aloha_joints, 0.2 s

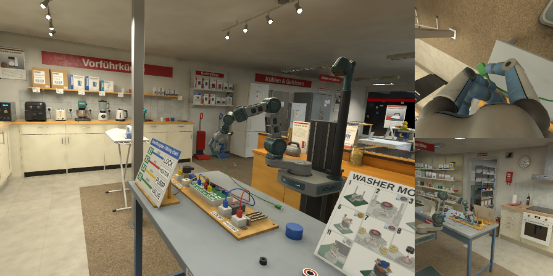R joints 44 -31 4 113 34 47 -106, 498 -334 144, 8 -41 -91, 45 83 -33, 0, tips 0 21 129, 17 0 155, 0 -19 96, -17 0 155. Torso joints 554. Base. Camera 1295 1004 467, -47 -87 -15, -88 47 5
[0.770, -0.545, 0.075, 1.968, 0.594, 0.821, -1.844, 0.00, 0.000, 0.021, 0.129, 0.017, 0.000, 0.155, 0.000, -0.019, 0.096, -0.017, 0.000, 0.155, 0.554, 0.000, 0.000, 0.000]

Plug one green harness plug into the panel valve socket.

[0.871, -0.480, 0.080, 1.741, 0.375, 1.004, -1.676, 0.00, 0.000, 0.028, 0.121, -0.002, 0.000, 0.144, 0.000, -0.023, 0.098, 0.002, 0.000, 0.144, 0.555, 0.000, 0.000, 0.000]
